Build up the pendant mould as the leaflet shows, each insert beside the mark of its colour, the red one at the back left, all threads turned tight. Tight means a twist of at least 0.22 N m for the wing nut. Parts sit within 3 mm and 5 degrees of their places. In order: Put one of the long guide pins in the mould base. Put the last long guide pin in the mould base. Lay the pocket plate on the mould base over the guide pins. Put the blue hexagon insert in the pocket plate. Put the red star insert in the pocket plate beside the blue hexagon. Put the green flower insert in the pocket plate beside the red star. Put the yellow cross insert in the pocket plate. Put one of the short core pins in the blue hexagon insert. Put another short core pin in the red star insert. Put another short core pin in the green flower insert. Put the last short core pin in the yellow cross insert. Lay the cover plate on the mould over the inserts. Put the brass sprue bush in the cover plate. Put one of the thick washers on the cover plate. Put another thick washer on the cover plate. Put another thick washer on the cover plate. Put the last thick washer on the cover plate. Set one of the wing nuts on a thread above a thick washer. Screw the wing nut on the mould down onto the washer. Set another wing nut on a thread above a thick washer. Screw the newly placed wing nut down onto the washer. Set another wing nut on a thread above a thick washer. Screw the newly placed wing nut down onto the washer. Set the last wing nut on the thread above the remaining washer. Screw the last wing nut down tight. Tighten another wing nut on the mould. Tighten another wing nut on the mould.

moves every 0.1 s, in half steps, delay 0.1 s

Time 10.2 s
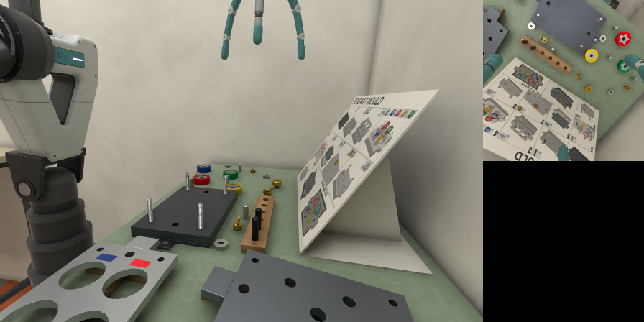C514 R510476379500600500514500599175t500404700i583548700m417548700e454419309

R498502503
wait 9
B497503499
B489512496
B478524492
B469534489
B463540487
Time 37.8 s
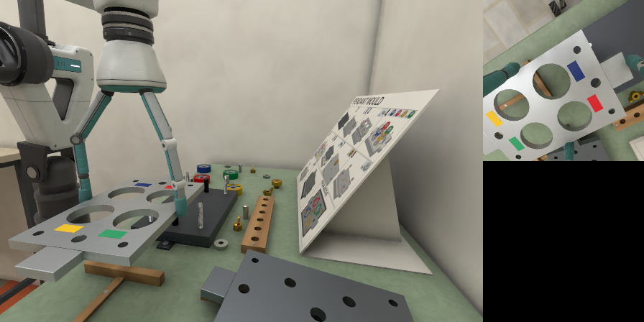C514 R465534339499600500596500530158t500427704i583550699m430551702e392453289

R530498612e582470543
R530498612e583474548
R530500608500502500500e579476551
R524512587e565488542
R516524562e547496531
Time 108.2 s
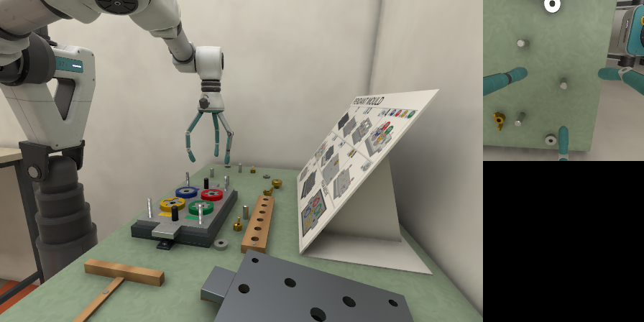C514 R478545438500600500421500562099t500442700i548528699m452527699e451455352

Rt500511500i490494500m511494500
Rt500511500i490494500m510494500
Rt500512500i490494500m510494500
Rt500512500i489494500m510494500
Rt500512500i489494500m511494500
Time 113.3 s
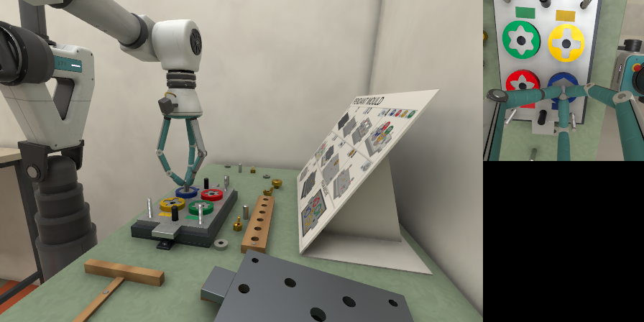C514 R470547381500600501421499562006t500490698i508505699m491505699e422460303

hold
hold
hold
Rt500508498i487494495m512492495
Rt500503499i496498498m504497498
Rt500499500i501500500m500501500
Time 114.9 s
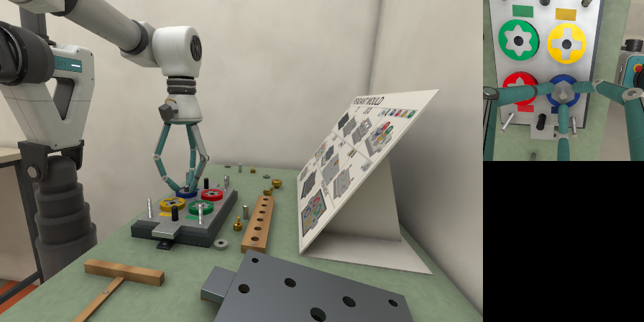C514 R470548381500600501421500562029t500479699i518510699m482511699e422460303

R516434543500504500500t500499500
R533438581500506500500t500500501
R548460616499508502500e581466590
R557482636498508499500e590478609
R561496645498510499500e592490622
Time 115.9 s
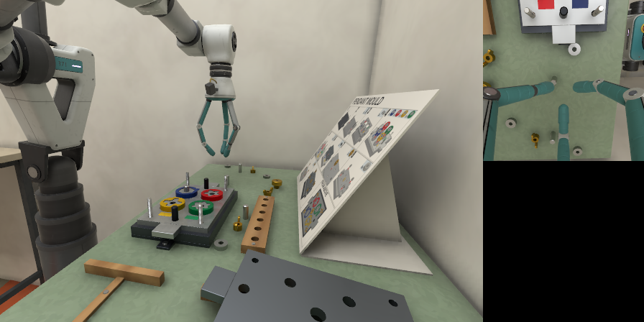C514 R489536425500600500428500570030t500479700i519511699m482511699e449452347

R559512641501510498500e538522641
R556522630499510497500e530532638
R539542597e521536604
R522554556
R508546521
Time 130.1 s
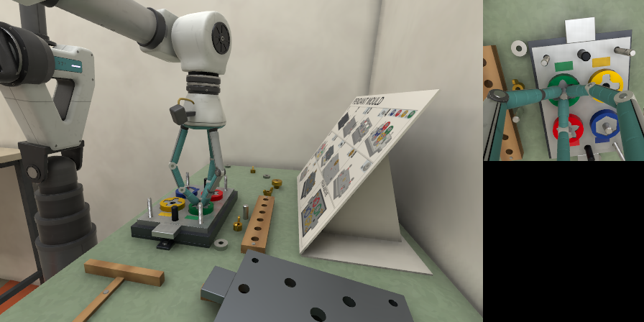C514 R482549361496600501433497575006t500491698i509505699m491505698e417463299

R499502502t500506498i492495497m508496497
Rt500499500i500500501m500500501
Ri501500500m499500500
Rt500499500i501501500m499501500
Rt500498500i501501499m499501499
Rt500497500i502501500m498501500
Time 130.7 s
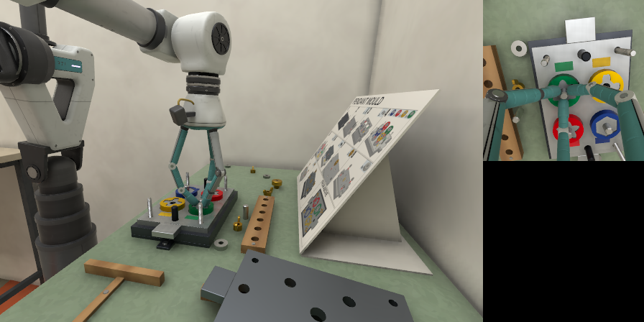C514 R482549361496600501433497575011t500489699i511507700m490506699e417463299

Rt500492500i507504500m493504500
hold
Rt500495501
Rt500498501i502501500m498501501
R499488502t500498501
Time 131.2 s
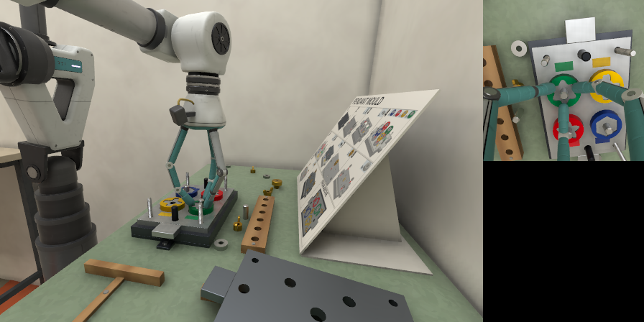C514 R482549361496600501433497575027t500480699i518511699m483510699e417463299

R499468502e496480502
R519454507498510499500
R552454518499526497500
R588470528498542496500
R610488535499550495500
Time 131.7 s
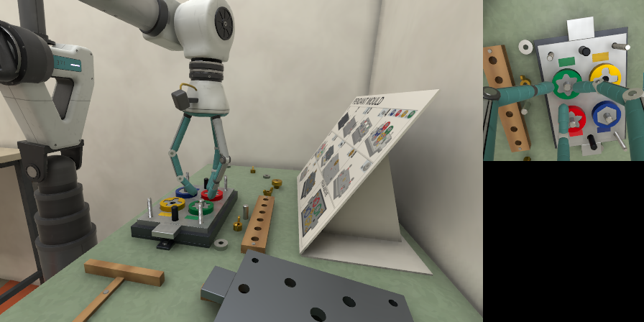C514 R487542362497600501440498580029t500479700i518511699m482511700e421458304

R600506533497546493500
R570526524499532495500e547508543
R537532513498518496500e526512523
R516524505499508497500e513510510
R503512502
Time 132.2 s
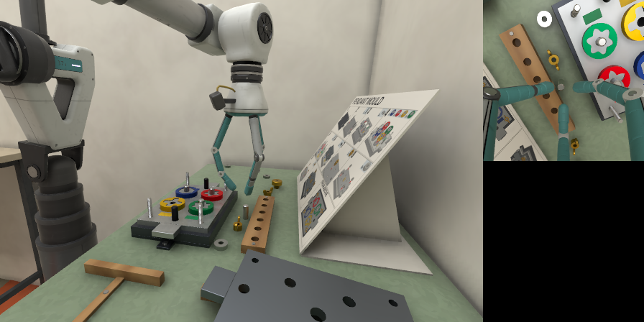C514 R504545367500600500462500593029t500479700i518511699m482510700e431460312

hold
hold
hold
R498518503
R498536503
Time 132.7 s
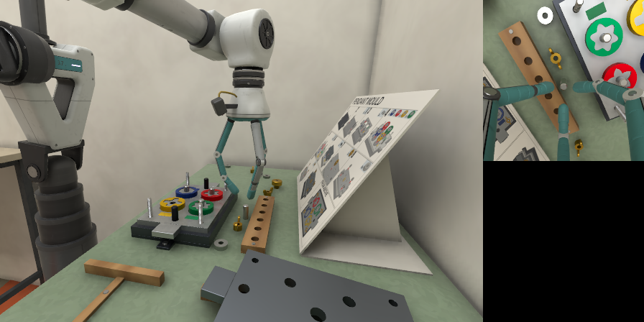C514 R504546367501600500463500593029t500479700i518511699m482510700e431460312

R498550503
R499548502
R499534502
hold
hold
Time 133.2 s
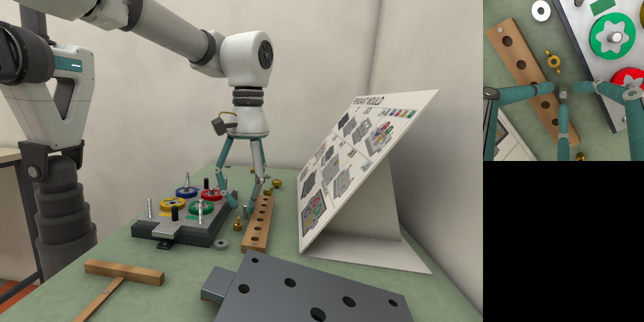C514 R504554367500600500463500593029t500479700i518511699m482510700e432465312

hold
hold
Rt500506500i495497500m505497500
Ri491495500
Rt500506500i496497500m505497500
Rt500506500i496497500m505497500
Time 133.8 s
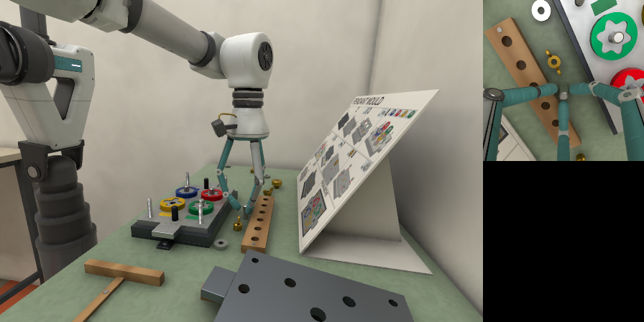C514 R504554367500600500463500593016t500485700i511507700m487508700e432465312

Rt500505498i496497498m506497498
Rt500502500i498499500m502499500
R498486503
R496462502t500503499i496498499m505497498e496478500
R483428501t500508496i489494495m512493495
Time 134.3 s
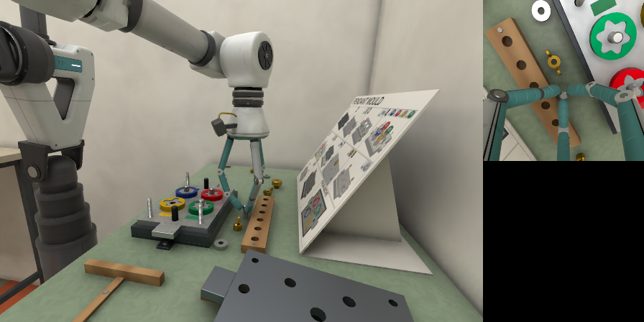C514 R504552367500600500463500593010t500489699i510506699m490506700e431463312

R459402498t500510496i487493494m513492494
R424402498t500510496i486492494m514492494
R388426495t500511496i485491494m516491493e428464444
R364458492e417474440
R355482491
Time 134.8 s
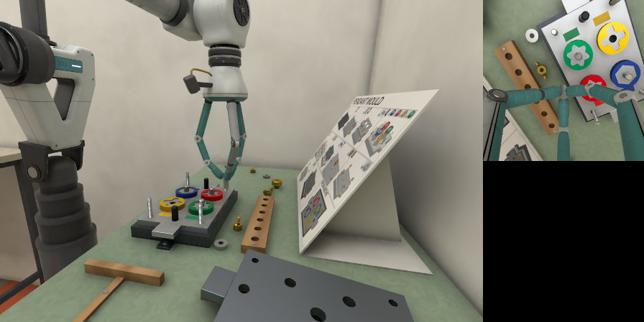C514 R487535366501600500463501593007t500490698i508505699m491505699e420454303

R366498493
R390506496
R426508499
hold
hold
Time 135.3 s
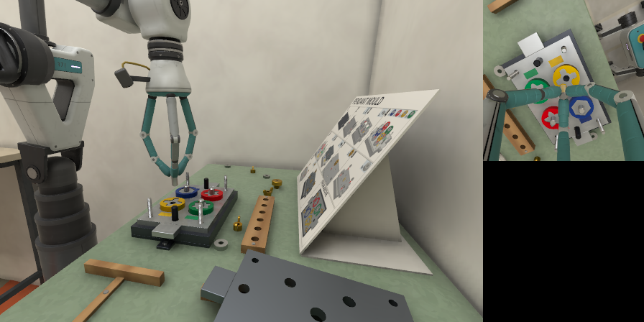C514 R466535364501600500463500593007t500490698i508505699m491505699e407455294

R496502502
hold
hold
R499518502503500502500
R500534500505500503500
R500546500505500503500e496522491
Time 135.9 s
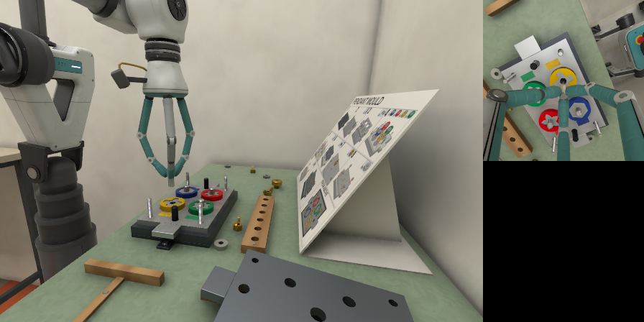C514 R466537364500600501463499593007t500490698i508505699m491505699e407457294

R500546500e497518493
R499538502
R498532503
R498530503501500498500
R498530503i485492493m516490493
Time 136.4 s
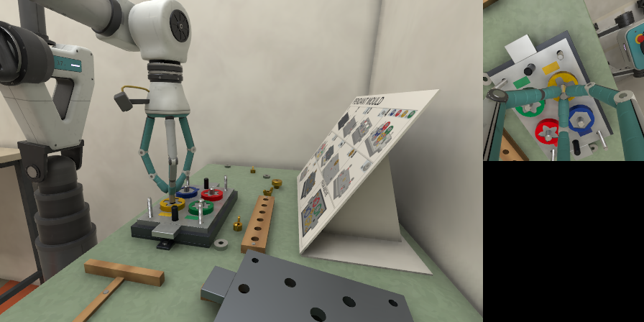C514 R466545364499600503463497593007t500490698i508505699m491505699e407460294

R499522502
hold
R499504502
hold
hold
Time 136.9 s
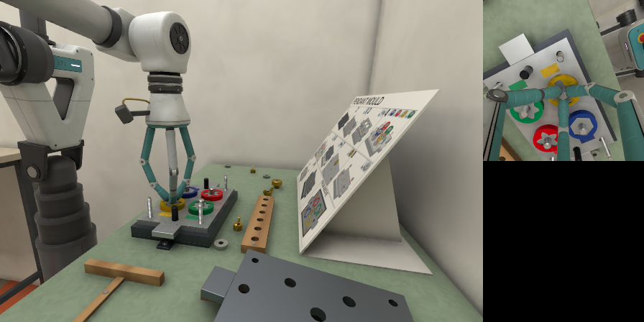C514 R466549364499600503463497593007t500490698i508505698m491505699e407462293

Rt500505499i492496497m508495497
Rt500500499i500500501m500500501
Rt500499500i501500500m499501500
Rt500499500i501501500m499501500
Rt500498500i501501499m499501499
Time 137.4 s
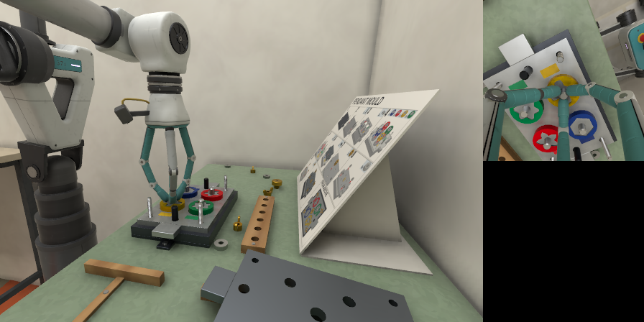C514 R466549364499600503463497593010t500489698i510506699m490506700e407462293

Rt500497500i502501500m498501500
Rt500492500i507504500m493504500
Rt500493501i507504501
Rt500495501m495503500
Ri502501500
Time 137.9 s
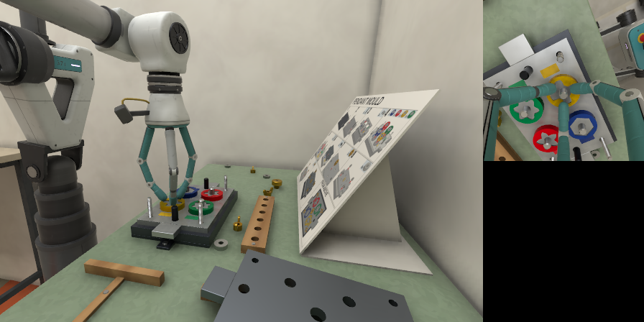C514 R466549364499600503463497593026t500480699i517510699m483510699e407462293

R499494502i501501500
R499482502
R501470503
R498466503i501500500
R498472503
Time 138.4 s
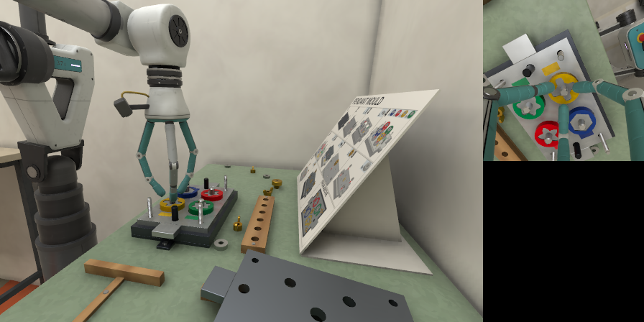C514 R466544364500600503463497593029t500479699i518511699m482511699e407460293

R498482503
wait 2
Rt500499500
hold
R500500500t500497500i502501500m497501500
R511494486500502500500t500492500i507504500m492504500
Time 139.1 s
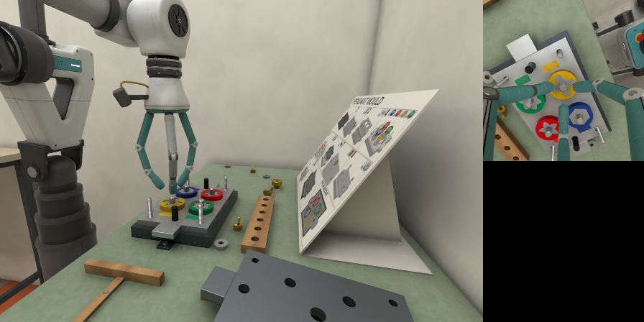C514 R466542364499600503463497593031t500478699i519511699m481511699e407459293

R524486468501504503500t500487500i512507500m488507500
R542488446t500484500i514508500m486508500e490500494
R554492430501506503500t500484500i515509500m486509500e491504495
R560498422501506503500t500484500i515509500m485509500e493506493
R562500418502508501500t500484500i515509500m485509500e498506499
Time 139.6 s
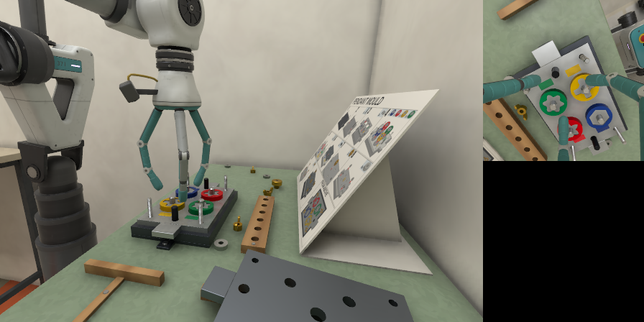C514 R475540353498600504466495594080t500453699i540523700m460523700e405459293

R562502418502506501500t500483500i515508500m485508500
R563500419502506501500t500483500i515508500m485508500
R563500419501506503500t500484500i515508500m485508500
R563500419501508503500t500484500i514509500m486508500
R563500419t500484500i514509500m486508500
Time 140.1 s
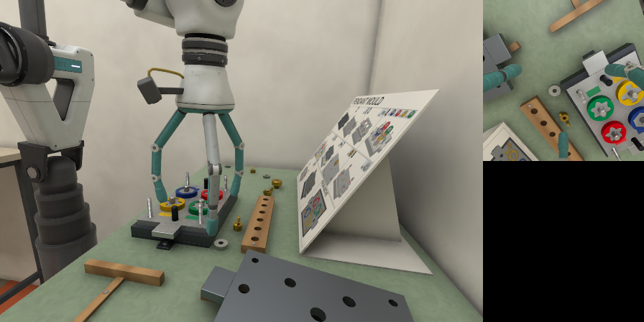C514 R489540335495600507471492595137t500425700i565537700m435537700e408461294

R563500419499508502500t500484500i514508500m486509500e533506518
R562500418499508502500t500485500i514508500m486508500e536502522
R563500419501508503500
R563500419502506501500t500496500
R560502422500506500500
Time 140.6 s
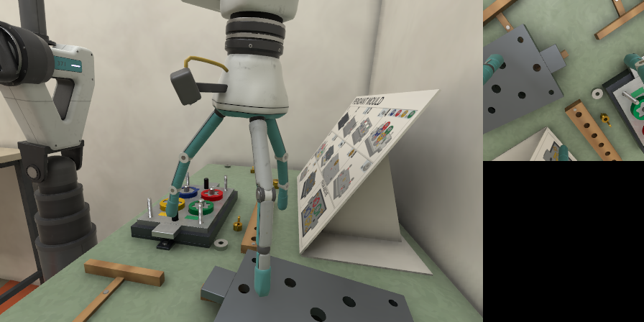C514 R503540317493599508476490597175t500404700i584549700m416548700e416462299

R554508430500506500500
R542512443
R525510466
hold
R502500497498502499500
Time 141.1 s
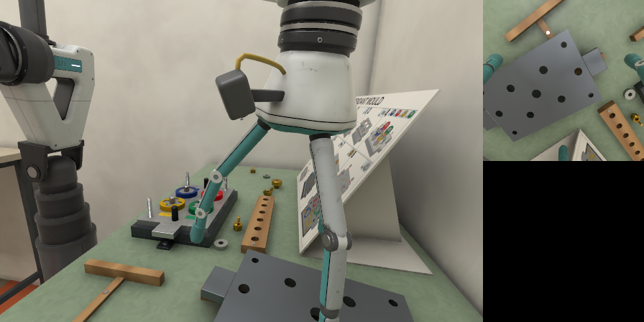C514 R512542306493599509479490597175t500404700i584549700m416548700e423465304

hold
hold
R498500503
R498510503
R496526502
R497542501499502502500e510516506
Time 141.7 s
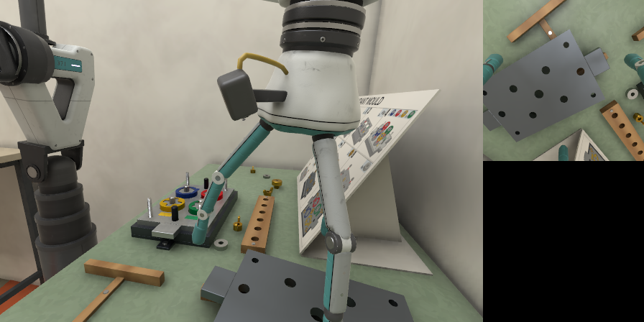C514 R512542306494599509480490597175t500404700i584549700m416548700e424466304

R497552501
R499552502
R498550503
R499538502
R498522503
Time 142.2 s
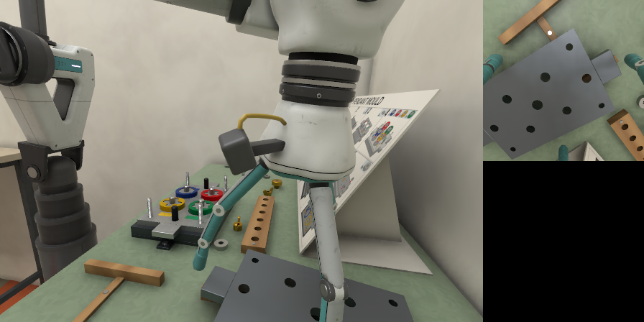C514 R512553306493599508481490598175t500404700i584549700m416548700e425470304

hold
hold
R496500502
hold
Rt500504499i498499500m503499499
Rt500512502m510495502
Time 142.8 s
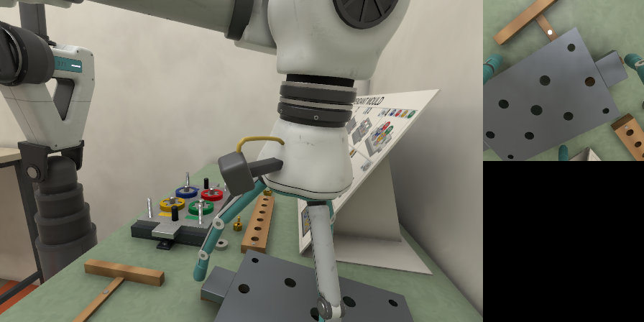C514 R512555306493599508481490598175t500404700i584548700m417548700e425470304

Rt500530507m526485507
Rt500530505m526485506
Rt500530504m526484505
Rt500530503
Rt500530503i499499500m523479505
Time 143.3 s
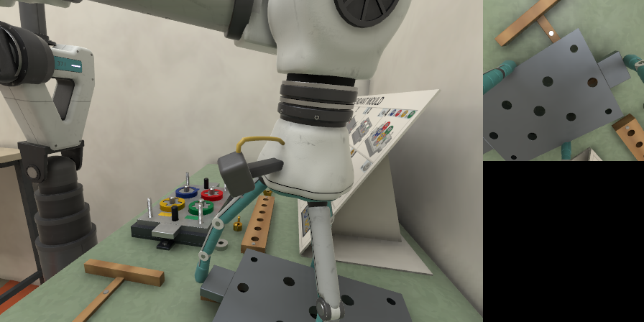C514 R512555305493599508481491598159t500423703i583548700m430548703e425470304

Ri497497500
Ri495495500m522475505
Rt500526502i493494501
Ri492493502m523474505
hold
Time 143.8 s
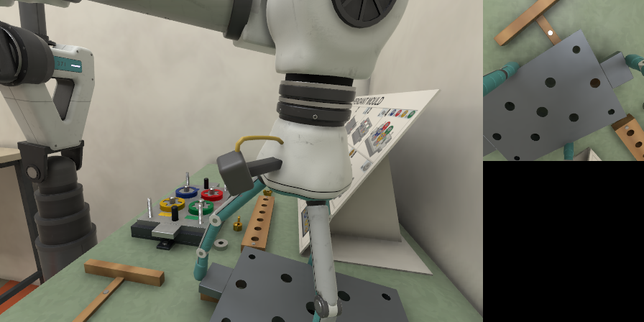C514 R512555306493599508481491598158t500425704i583548698m430550702e424470304

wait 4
R497500505
hold
hold
hold
R497472505
R495444509500504500500
R491412527498516499500e488456497
R483398551496532500500
